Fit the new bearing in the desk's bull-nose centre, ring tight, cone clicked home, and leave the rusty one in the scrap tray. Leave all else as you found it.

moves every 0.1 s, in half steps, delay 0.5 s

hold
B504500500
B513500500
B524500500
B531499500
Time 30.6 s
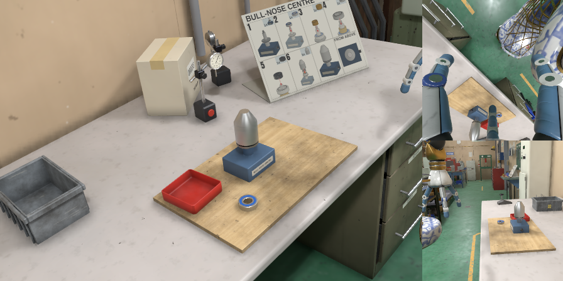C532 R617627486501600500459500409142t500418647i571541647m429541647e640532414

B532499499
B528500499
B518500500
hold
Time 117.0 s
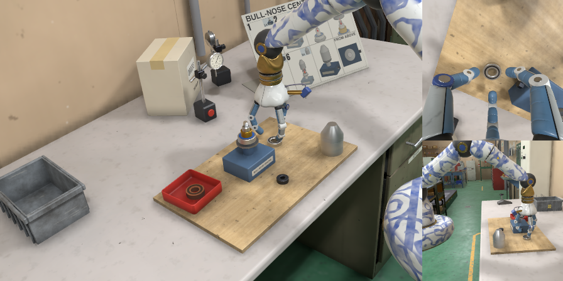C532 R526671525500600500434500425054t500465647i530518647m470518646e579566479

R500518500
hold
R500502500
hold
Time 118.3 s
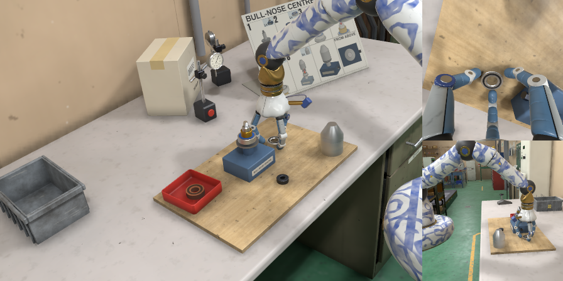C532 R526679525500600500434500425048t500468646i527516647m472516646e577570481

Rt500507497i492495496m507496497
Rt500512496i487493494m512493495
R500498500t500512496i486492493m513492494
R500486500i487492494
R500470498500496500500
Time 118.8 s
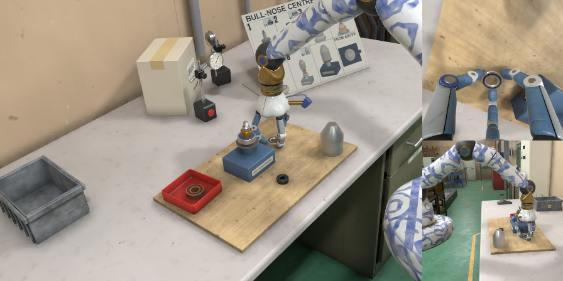C532 R526679525500600500434500425039t500472647i523513647m476514647e577570481

R498446496500486500500
R496422494500474500500
R492406488500464500500
R484402478500456500500
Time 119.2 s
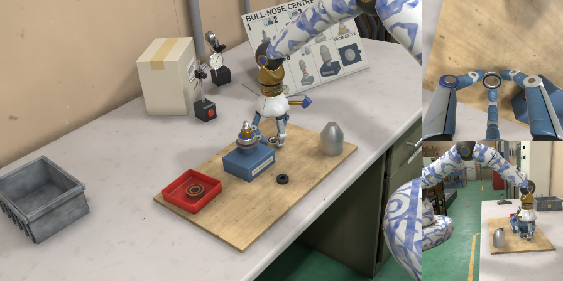C532 R526678525500600500434500425037t500474646i521513646m476514646e577570481

R474406466500452500500
R466412456500450498500
R456426442500450498500
R448444432498452500500
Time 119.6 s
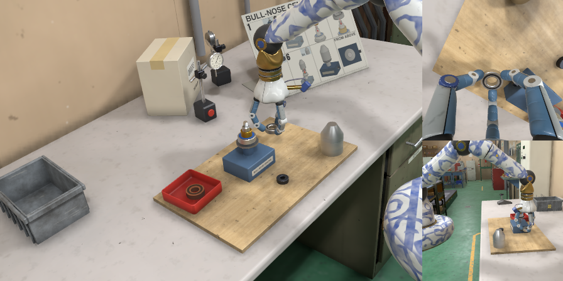C532 R525665524500600500445500416036t500474646i521513646m476514646e580565478

R446468430498458500500
R450490436500466500500
R466508456500478500500
R482518478498490500500
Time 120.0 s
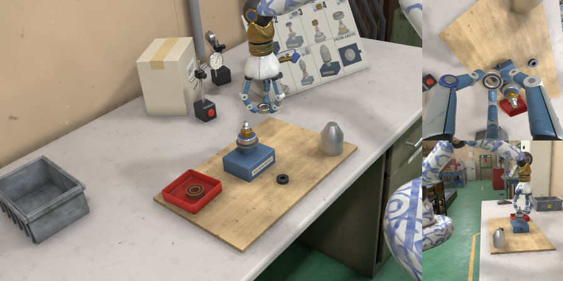C532 R519645516500600501479501402036t500474646i521513646m476514646e583557472

R494514492498496500500
hold
hold
hold
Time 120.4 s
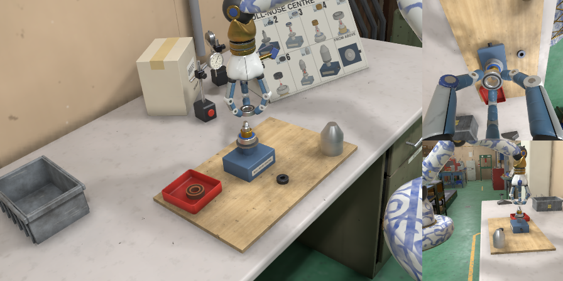C532 R508639502500600501508501400036t500474646i521513646m476514646e579555467

hold
Ri488491494m513492495
R502504502
R502510504
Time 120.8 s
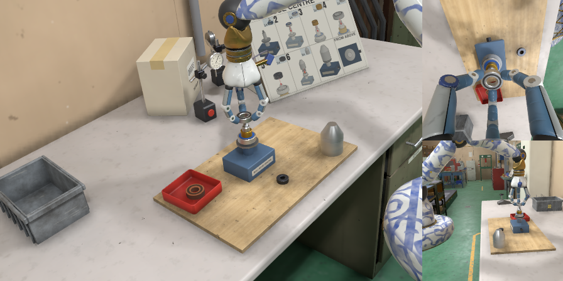C532 R506642500500600500511500401036t500474646i521513646m476514646e577556467

R502520502
R502530500
R500530500
R500524500
R500516500
hold
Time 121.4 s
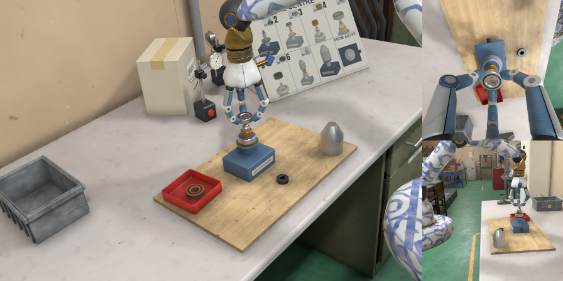C532 R507643501500600500511500401036t500473646i521512646m477514646e577556468

hold
hold
Rt500509497i491494496m509494496
Rt500503499i497498499m503498499
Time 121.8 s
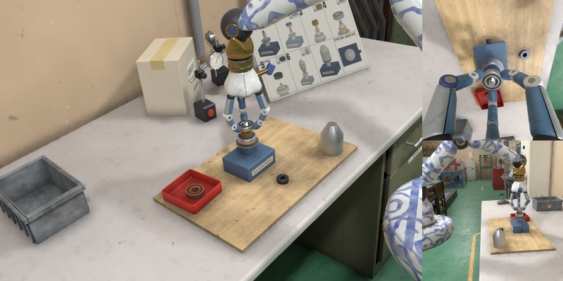C532 R507649501500600500511500401036t500473646i521512646m477514646e576558469

Rt500499500i501500500m499500500
R500498500t500499500i501500500m499501500
R500486500t500498500i501501500m499501500
R502472500t500498500i502501500m498501500
R506456494502502500500t500494500i506504500m495502500
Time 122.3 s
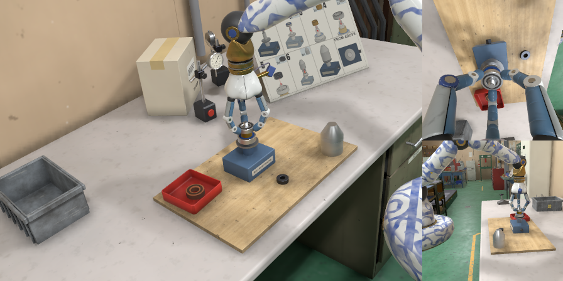C532 R507650501500600500511500401037t500473646i521512646m476514646e576558469

R512448486500504500500i507504500m496502500
R532464466500508500500m497502500
R554494448500512500500
R560528442500514500500
